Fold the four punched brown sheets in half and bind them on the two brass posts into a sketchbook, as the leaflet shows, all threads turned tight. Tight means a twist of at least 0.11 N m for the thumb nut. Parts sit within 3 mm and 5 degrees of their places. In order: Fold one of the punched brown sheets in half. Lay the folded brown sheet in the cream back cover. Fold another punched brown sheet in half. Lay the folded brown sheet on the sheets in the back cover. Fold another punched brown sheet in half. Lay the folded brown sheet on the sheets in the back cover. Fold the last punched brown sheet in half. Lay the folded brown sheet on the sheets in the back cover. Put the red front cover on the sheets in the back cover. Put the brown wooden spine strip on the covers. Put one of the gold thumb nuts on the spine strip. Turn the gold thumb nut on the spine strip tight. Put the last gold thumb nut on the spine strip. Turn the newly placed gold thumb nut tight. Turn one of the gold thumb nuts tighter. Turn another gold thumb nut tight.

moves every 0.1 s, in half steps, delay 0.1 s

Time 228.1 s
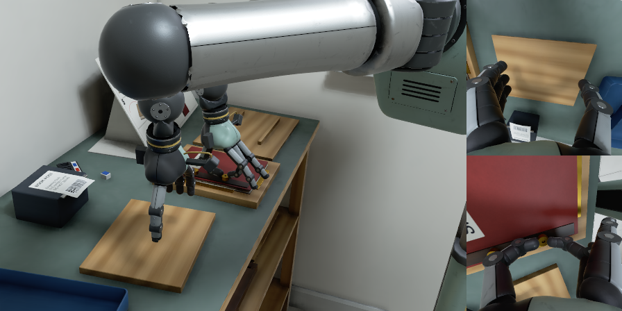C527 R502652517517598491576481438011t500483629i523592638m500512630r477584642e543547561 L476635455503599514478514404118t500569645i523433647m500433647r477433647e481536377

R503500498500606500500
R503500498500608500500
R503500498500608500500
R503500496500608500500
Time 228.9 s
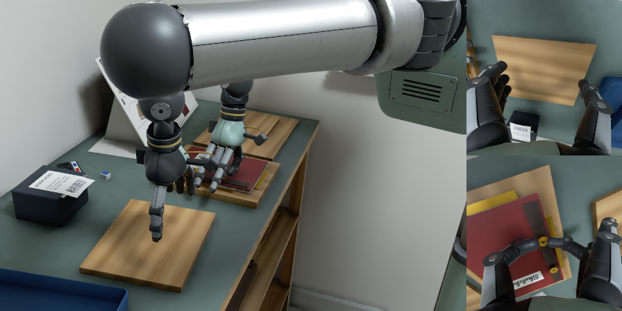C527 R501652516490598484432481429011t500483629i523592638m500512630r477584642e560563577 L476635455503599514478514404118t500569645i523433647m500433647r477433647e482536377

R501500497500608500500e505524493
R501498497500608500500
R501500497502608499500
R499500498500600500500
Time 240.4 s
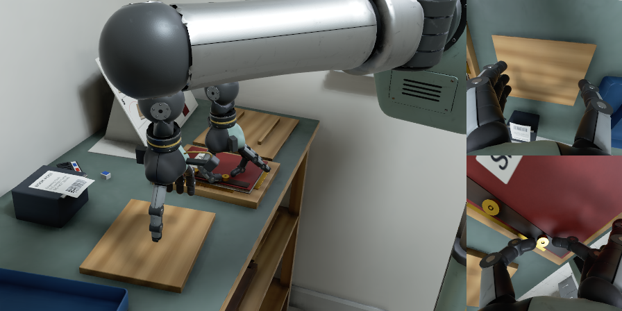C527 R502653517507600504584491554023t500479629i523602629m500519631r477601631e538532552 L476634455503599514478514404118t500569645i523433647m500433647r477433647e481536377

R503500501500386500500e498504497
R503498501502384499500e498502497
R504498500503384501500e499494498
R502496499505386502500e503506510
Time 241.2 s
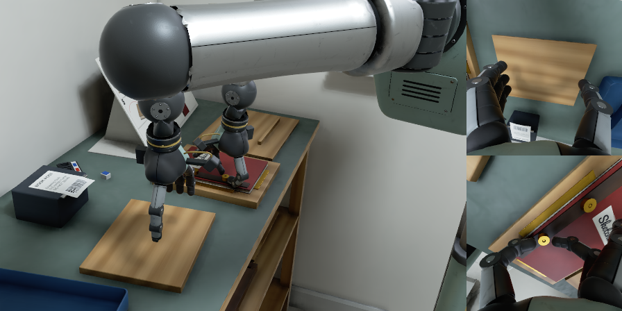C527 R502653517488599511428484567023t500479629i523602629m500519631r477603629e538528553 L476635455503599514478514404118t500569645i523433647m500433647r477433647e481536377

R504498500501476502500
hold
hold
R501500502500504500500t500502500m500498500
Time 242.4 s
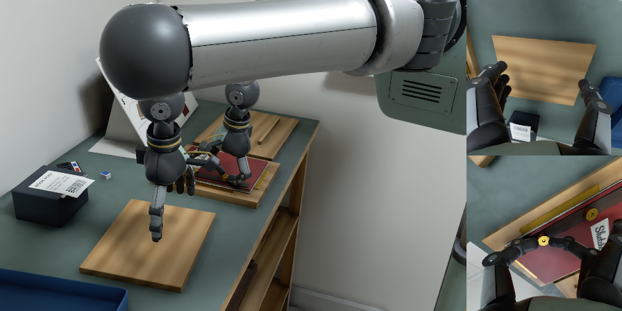C527 R501653518489599512433484572013t500483628i523600631m500513630r477599631e538529553 L476635455503599514478514404118t500569645i523433647m500433647r477433647e481536377

R502500499494596497500i500494505m500497499r500494504
R503500501492610498500i500494505r500494505
R504502500492610498500i500493505r500494504
R504502500495610498500i500497502r500495504
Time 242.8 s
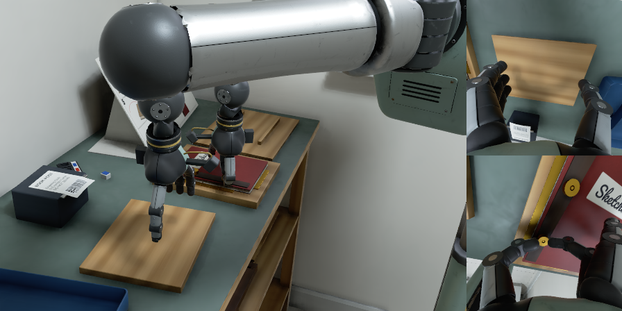C527 R501653517500600510503490599012t500483628i523593637m500513629r477593637e539537556 L476635455503599514478514404118t500569645i523433647m500433647r477433647e481536377

R504502500498612501500m500497500r500495503
R503502501500612500500t500502499i500499501r500496502
R503500501500610500500i500498501
R503500501500610500500i500499501r500499501
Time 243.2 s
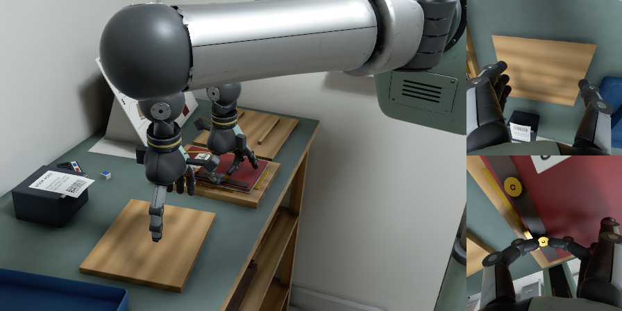C527 R502653517507600505577492564012t500483628i523591639m500513630r477587640e542545559 L476635455503599514478514404118t500569645i523433647m500433647r477433647e482536377

R503502501502610499500e506516506
R503502501502612499500e503502505
R503502501503610501500i500502498e511504515
R503502501501610502500
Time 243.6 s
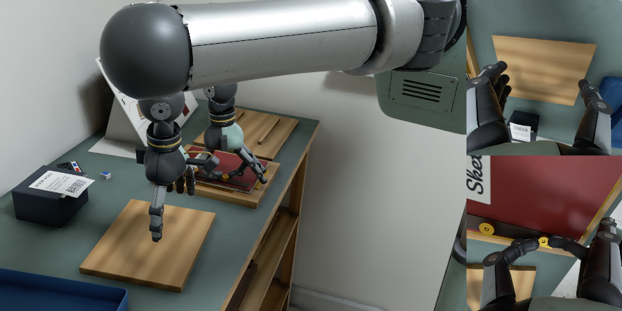C527 R502653517509600499598491485012t500483628i523591639m500513630r477587641e544547562 L476635455503599514478514404118t500569645i523433647m500433647r477433647e481536377

R503502501500610500500
R504502503500612500500
R504502503502610499500
R503502501502612499500e519524517
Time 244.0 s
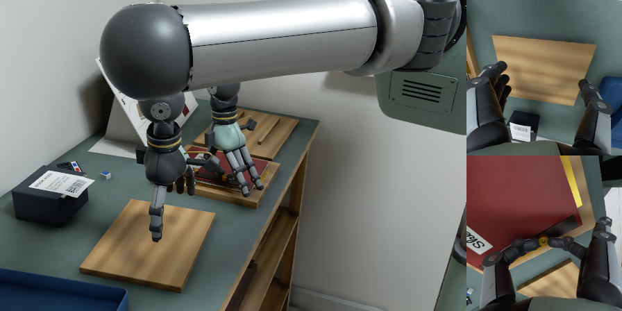C527 R502653517505600493562491422012t500483628i523588640m500513630r477587641e547553566 L476635455503599514478514404118t500569645i523433647m500433647r477433647e482536377

R504502503500610500500e514506517
R504502503500610500500
R504502503500610500500e517520514
R504502503500610500500e511508512
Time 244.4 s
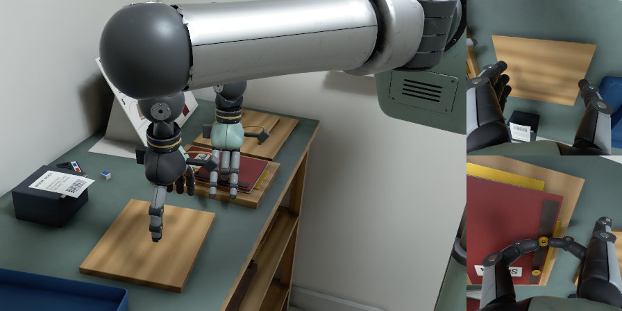C527 R502653517499600491484491402012t500483628i523588640m500513630r477587641e552557571 L476635455503599514478514404118t500569645i523433647m500433647r477433647e481536377

R503500501497610504500
R503500501496610505500
R504500503495612507500e521530509
R503500501498610508500
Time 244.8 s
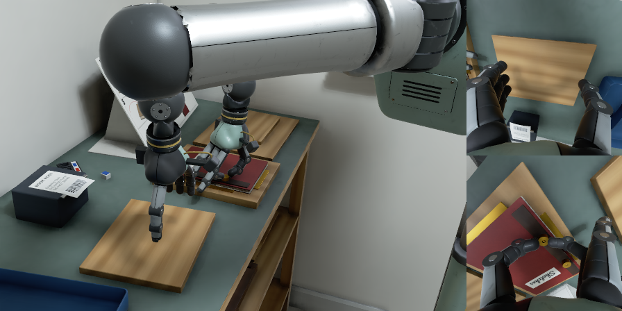C527 R501653517488599494411486456012t500484628i523588640m500513630r477587641e557562574 L476634455503599514478514404118t500569645i523433647m500433647r477433647e481536377

R503500501500612504500
R503500501501610502500
R503500501501604502500
R503500501501566502500
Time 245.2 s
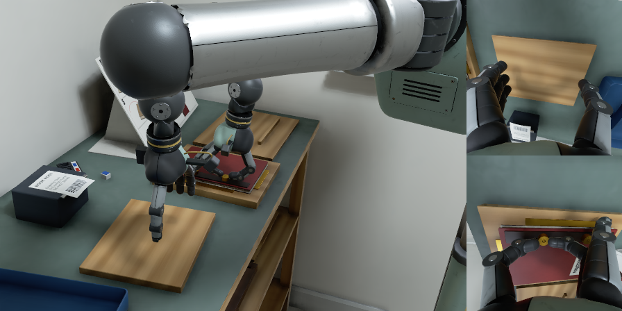C527 R501653517485599506408484535012t500484628i523588640m500513630r477587641e555568569 L476635455503599514478514404118t500569645i523433647m500433647r477433647e482536377

hold
hold
R503500501500500500500
hold
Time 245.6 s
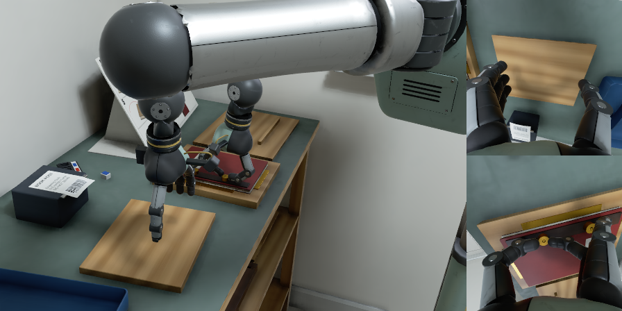C527 R501653517485599507412484544012t500484628i523588640m500513630r477587641e555568568 L476635455503599514478514404118t500569645i523433647m500433647r477433647e481536377

Rt500501500i500504497m500497499e496492500
R503500501500498500500i500502499m500499500
R504498500500494500500t500499500i500501500m500501500e496486505
R505500502500492500500e496482505
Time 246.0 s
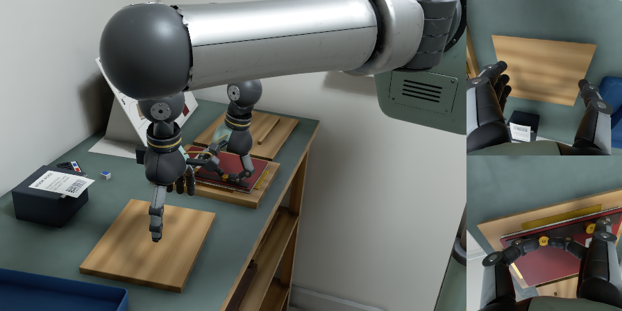C527 R502653517485599507411484542012t500484628i523589640m500514631r477587641e554566569 L476635455503599514478514404118t500569645i523433647m500433647r477433647e481536377

R503500501500486500500t500498500m500501500e495476507
R503498501500448500500t500498500m500502500e497458520
R503498501498406501500t500496500i500501499m500504500e505456529
R504498503499386498500m500505500
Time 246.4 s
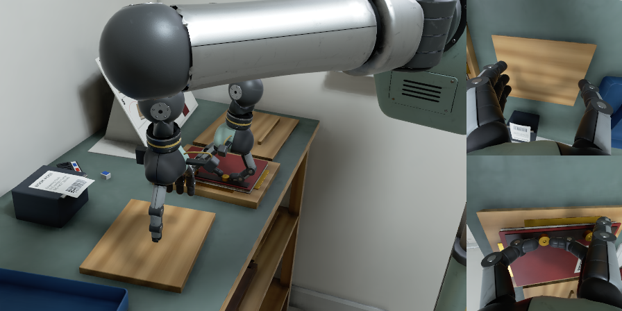C527 R502653517484599501401484505017t500481628i523587641m500516630r477587641e554559573 L476635455503599514478514404118t500569645i523433647m500433647r477433647e481536377

R505500502500384496500i500507495r500506496e500468512
R503500501501386493500r500510493
R500498500503388494500t500499501i500514490r500512491
R502498499504388495500i500510493r500509493
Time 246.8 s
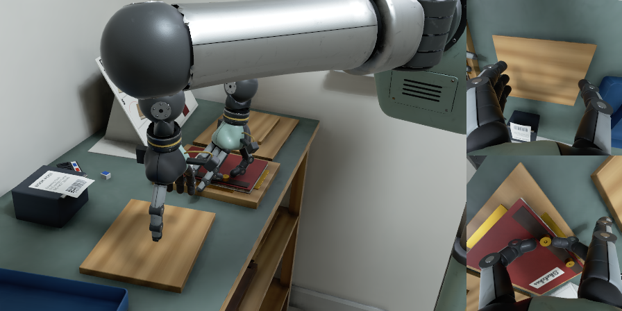C527 R502653517492599492432489427023t500479628i523591638m500520630r477595635e552552573 L476635455503599514478514404118t500569645i523433647m500433647r477433647e482536377

R503500501503384498500t500500501r500506495
R503500501502382499500i500505496r500504497
R503498501500382500500i500505495
R503498501498384501500r500501499
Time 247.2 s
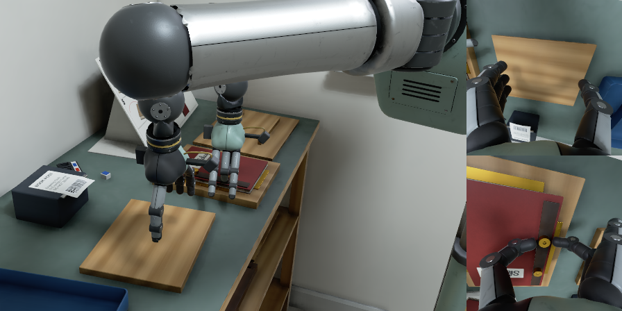C527 R502653517501600491513491401023t500479629i523600631m500520630r477602629e547545568 L476635455503599514478514404118t500569645i523433647m500433647r477433647e482536377

R503498501498384501500i500503497e474462466
R503498501500384500500i500502498
R503498501500384500500r500503497
R503498501498384501500
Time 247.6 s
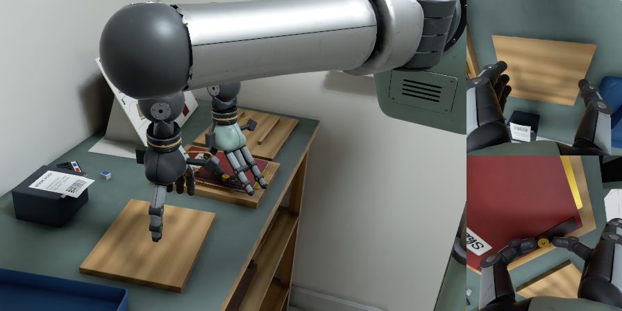C527 R502653517508600495585491448023t500479629i523598633m500520630r477600632e542537560 L476635455503599514478514404118t500569645i523433647m500433647r477433647e482536377

R503498501498384501500
R504498503500384500500i500503498e482478460
R503498501498384501500e488486470
R503498501498382501500i500504496e493496483
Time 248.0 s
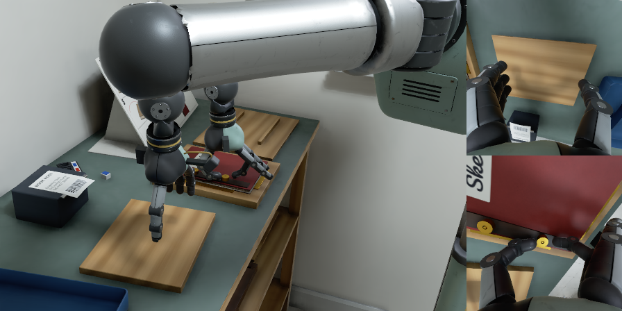C527 R502653517508600503594491533023t500479629i523600632m500520630r477600631e538532553 L476635455503599514478514404118t500569645i523433647m500433647r477433647e481536377

R503498501498384501500i500503497e496500489
R503500501498384501500e497498495
R503500501500382500500e497498495
R504498500503384501500e499500498
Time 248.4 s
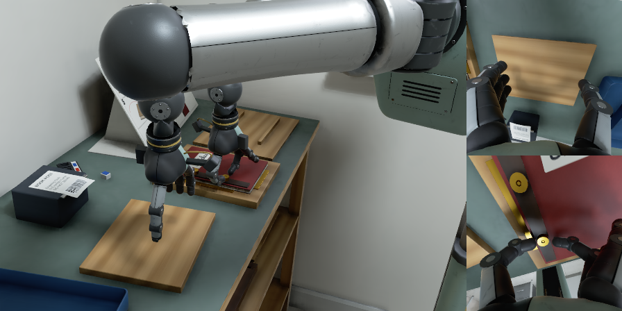C527 R502653517503600508534491594023t500479629i523602629m500520630r477601631e538531552 L476634455503599514478514404118t500569645i523433647m500433647r477433647e481536377

R504498500504388500500e500504500
R503496501504428500500e501510502
R501498502503474501500
hold
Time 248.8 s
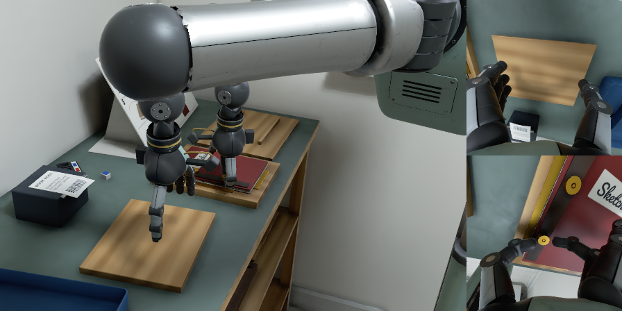C527 R502653517498599512481488597023t500479629i523602629m500520630r477601631e538532552 L476635455503599514478514404118t500569645i523433647m500433647r477433647e482537377

hold
Rt500501500m500499500r500502498
Rt500505500m500495500
hold
Rt500504500m500495500
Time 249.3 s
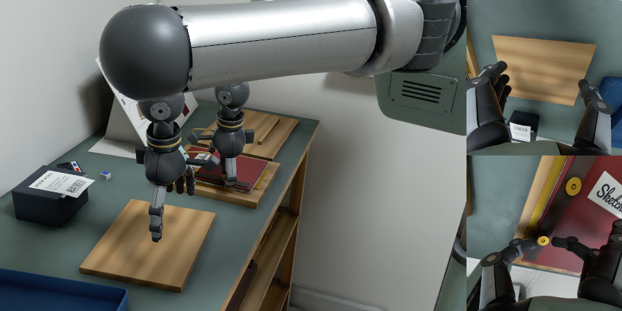C527 R502653518498599512481488597017t500482629i523602629m500516630r477600632e538532552 L476635455503599514478514404118t500569645i523433647m500433647r477433647e481537377

Rt500499500m500495500
Rt500498500m500495500
Rt500500499m500499499
Rt500502498i500496504m500498498r500500499
R503500498500502500500i500494505r500498502
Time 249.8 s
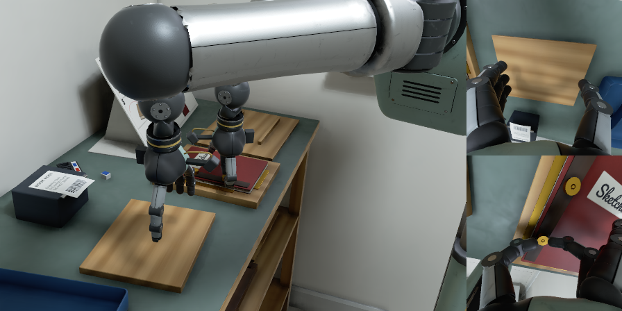C527 R502653518498599512481488597014t500481629i523602629m500513631r477600632e538532552 L476635455503599514478514404118t500569645i523433647m500433647r477433647e482537377

R502500499497528499500t500503499i500494505m500497499r500497502
R502500499496558500500i500495504r500498501
R502500499496584500500i500494504m500496499r500498501
R503500501497602502500i500494504r500495504
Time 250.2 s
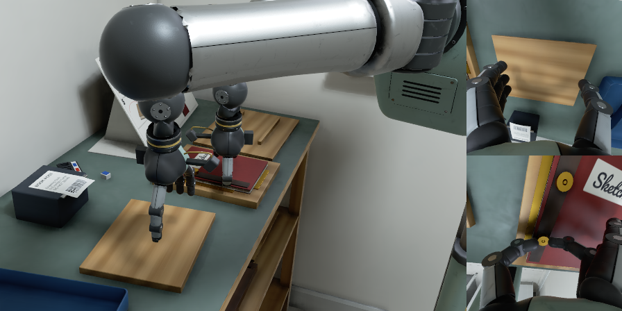C527 R502653517500599510503490599013t500483628i523596634m500513630r477595635e538534554 L476635455503599514478514404118t500569645i523433647m500433647r477433647e482537377

R501500502498610501500i500495503r500493504
R501500502502610499500i500495503r500495504
R501500502502610499500
R501500502503610501500i500497502r500498501
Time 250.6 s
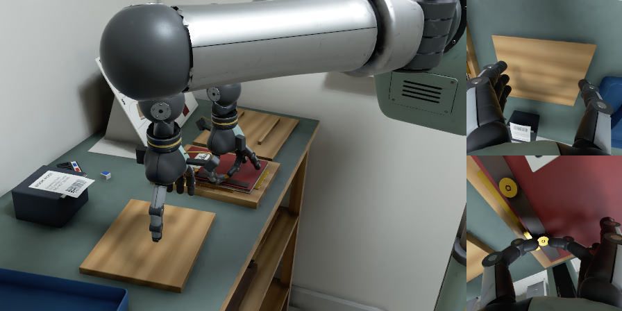C527 R502653517507600505574491567013t500483628i523590639m500513630r477590639e541542558 L476635455503599514478514404118t500569645i523433647m500433647r477433647e482537377

R502500503503612501500r500502498e510520513
R502500503500614500500e512510518
R502498503500612500500r500499500
R504498503500610500500
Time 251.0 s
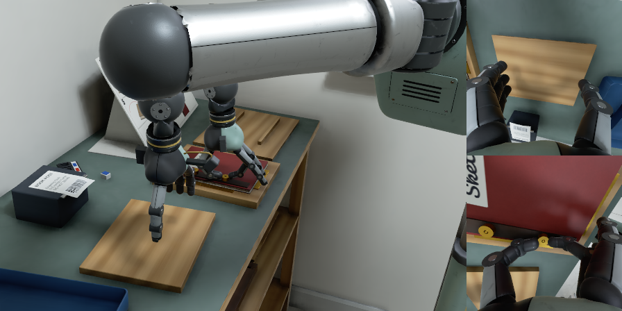C527 R502653517508600498597491478013t500483628i523587640m500513630r477591638e545549563 L476635455503599514478514404118t500569645i523433647m500433647r477433647e481536377

R503500501500610500500t500503499m500496498r500496502
R503500501502612499500
R503500501502614499500t500502500e520524519
R503500501502612499500e517510518
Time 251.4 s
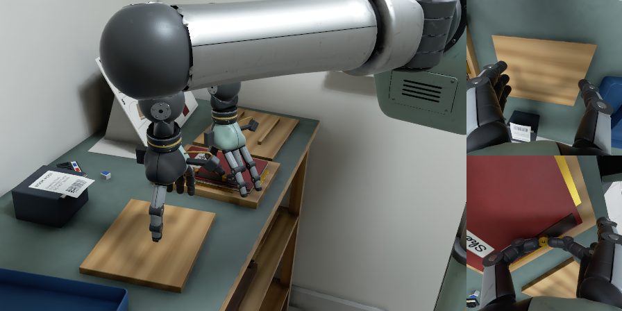C527 R502653517504600492548491413012t500483628i523587641m500513630r477587640e550555569 L476635455503599514478514404118t500569645i523433647m500433647r477433647e482536377

R503500501500610500500
R503500501500612500500e517520514
R504500503498612501500e511506512
R503500501497612502500
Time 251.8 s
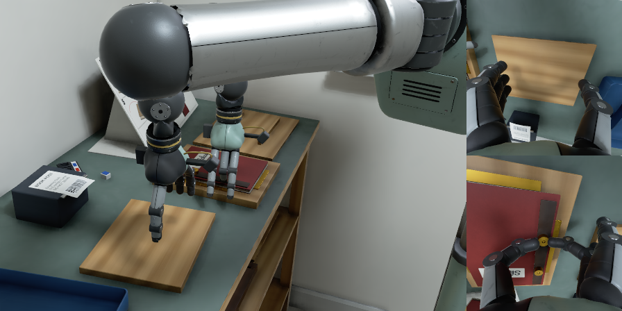C527 R502653517497600491466491406011t500484629i523587641m500513630r477587640e553558572 L476635455503599514478514404118t500569645i523433647m500433647r477433647e481536377

R503500501496610505500
R503500501495612507500e522532511
R504500500497610506500
R504498500498614505500
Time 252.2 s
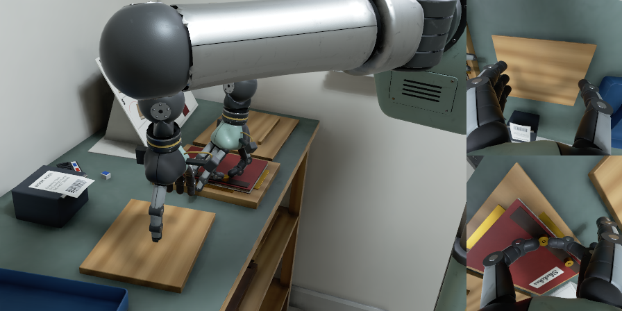C527 R501653517487599495408485463011t500484629i523587641m500513630r477587640e557564574 L476635455503599514478514404118t500569645i523433647m500433647r477433647e481536377

R503498501502612503500
R503500501501606502500m500495498e480518465
R502500499500568500500
R503500501500524500500
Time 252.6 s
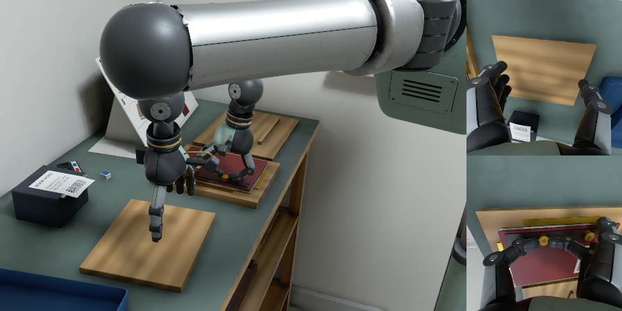C527 R501653517485599506410484540011t500484629i523587641m500513630r477587640e555568569 L476635455503599514478514404118t500569645i523433647m500433647r477433647e482536377

R503500501500504500500
hold
Rm500496498
R503498501500496500500t500501500m500499500e497492502
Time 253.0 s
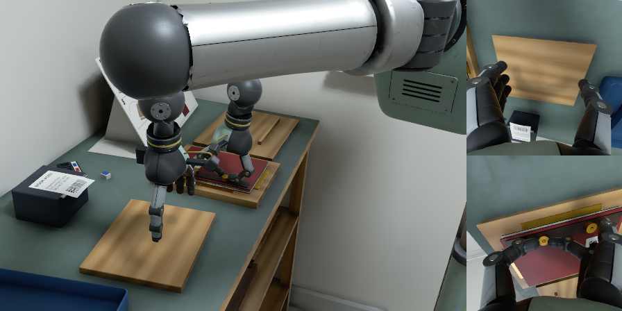C527 R501653517485599507412484544011t500484629i523587641m500513630r477587640e555568568 L476635455503599514478514404118t500569645i523433647m500433647r477433647e481536377

R504498500500494500500t500499500m500501500e496484505
R505498502500494500500e496484505
R503498501500488500500t500498500m500501500e493478504
R503500501498452501500t500498500m500501500e496458518
